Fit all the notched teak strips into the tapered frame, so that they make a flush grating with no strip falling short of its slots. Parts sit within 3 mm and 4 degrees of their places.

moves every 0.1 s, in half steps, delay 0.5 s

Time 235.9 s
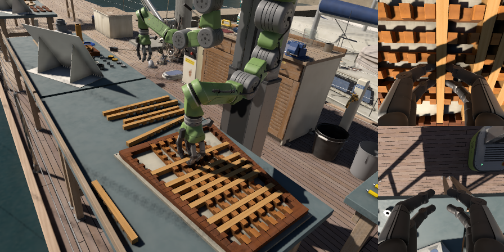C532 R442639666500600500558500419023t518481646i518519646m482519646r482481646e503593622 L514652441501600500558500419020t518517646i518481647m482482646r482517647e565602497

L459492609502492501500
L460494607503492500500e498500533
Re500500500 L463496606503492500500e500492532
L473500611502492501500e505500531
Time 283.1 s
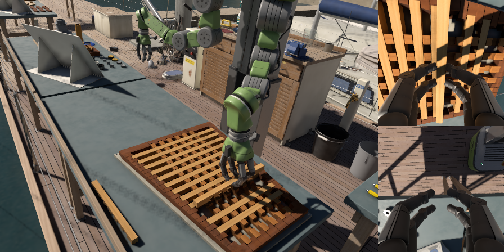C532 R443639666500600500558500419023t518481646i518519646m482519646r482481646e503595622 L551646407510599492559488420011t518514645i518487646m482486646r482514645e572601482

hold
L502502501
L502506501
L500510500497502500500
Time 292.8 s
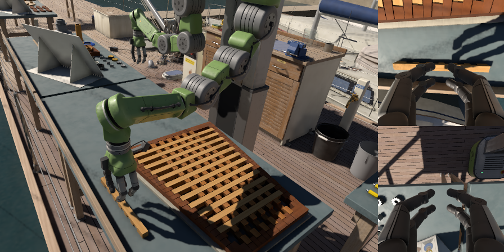C532 R436639655500600500558500419023t518481646i518519646m482519646r482481646e485595599 L465644389499600500563501423023t518520647i518481646m482481647r482519646e518589445

L511494491500550500500
L513494489500562500500
L514496488500570500500
L514496488500572500500
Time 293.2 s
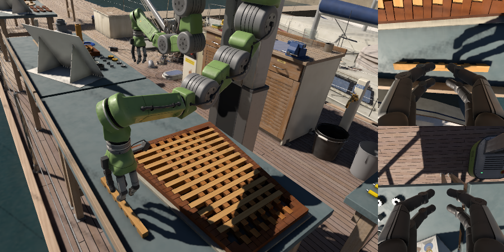C532 R436639655500600500558500419023t518481646i518519646m482519646r482481646e485595599 L465644389499600500563501422023t518520647i518481646m482481647r482519646e518589445

L511496488500572500500
L511498488500570500500
L512500487499570502500
L514500488499572502500
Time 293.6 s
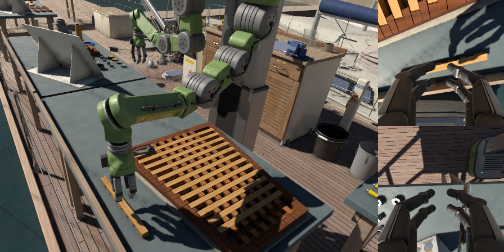C532 R436639655500600500558500419023t518481646i518519646m482519646r482481646e485595599 L466643387500600501533501406023t518520647i518481646m482481647r482519646e518588444

L515502489500572500500
L513502489500570500500
L510504490500558500500
L507504493499542502500
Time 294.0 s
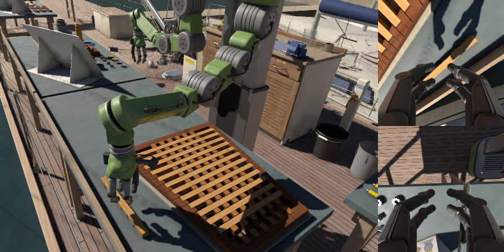C532 R436639655500600500558500419023t518481646i518519646m482519646r482481646e485595599 L469643384500600501482501402023t518520647i518481646m482481647r482519646e519585442

L505502496499522502500
hold
hold
L493512510
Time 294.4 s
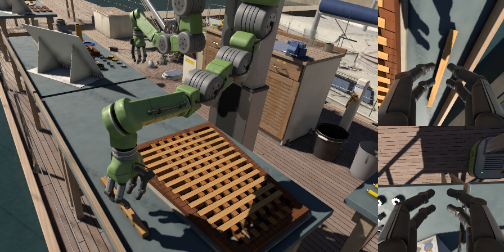C532 R436639655500600500558500419023t518481646i518519646m482519646r482481646e485595599 L471644381500600501436501423023t518520647i518481646m482481647r482519646e520584441

L484526518
L482538522
L486538517
L493534510500500500500
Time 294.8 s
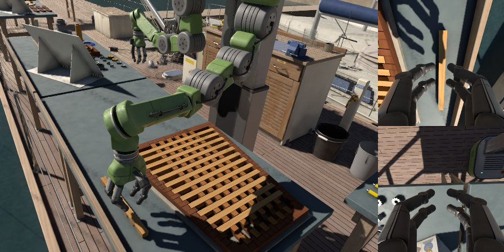C532 R436639655500600500558500419023t518481646i518519646m482519646r482481646e485595599 L472644380500600500422500437023t518520647i518481646m482481647r482519646e520584440

L499526504t500497500i500502501m500503500r500498501
L502516501t500495500i500504501m500505500r500496501
Lt500495500i500504500m500505500r500495500
Lt500495500i500506500m500506500r500494500
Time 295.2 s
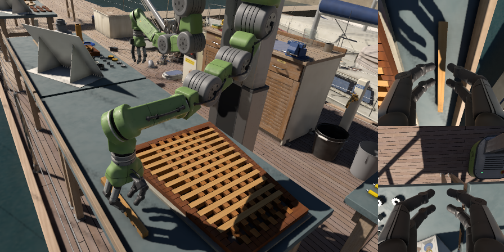C532 R436639655500600500558500419023t518481646i518519646m482519646r482481646e485595599 L469649383500600500422500437023t518520647i518481646m482481647r482519646e519585442

Lt500499499i500502499m500502499r500498499
Lt500489495i500516493m500516493r500484493
L504498501t500479490i500530484m500530484r500470484
L503488500t500472485i500538477m500538476r500461476
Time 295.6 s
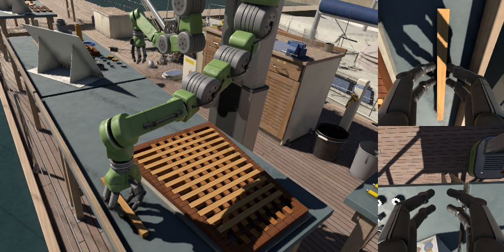C532 R436639655500600500558500419023t518481646i518519646m482519646r482481646e485595599 L468655384500600500422500437019t518517647i518482647m482483647r482518647e518587442

L503474500
L502460501t500474485r500463477
L503456502
L502460501
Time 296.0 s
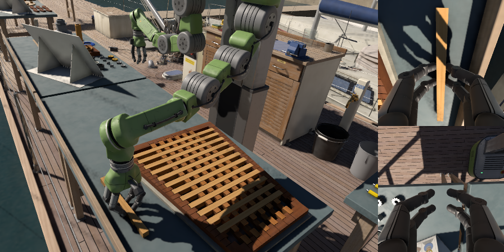C532 R436639655500600500558500419023t518481646i518519646m482519646r482481646e485595599 L467655384500600500422500437014t518515646i518485647m482485647r482515647e518587442

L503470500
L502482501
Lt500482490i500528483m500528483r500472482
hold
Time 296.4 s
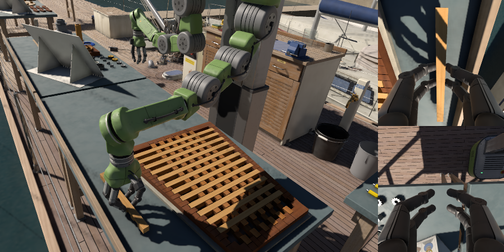C532 R436639655500600500558500419023t518481646i518519646m482519646r482481646e485595599 L468650384500600500423500437011t518513646i518486646m482486646r482513646e519586443

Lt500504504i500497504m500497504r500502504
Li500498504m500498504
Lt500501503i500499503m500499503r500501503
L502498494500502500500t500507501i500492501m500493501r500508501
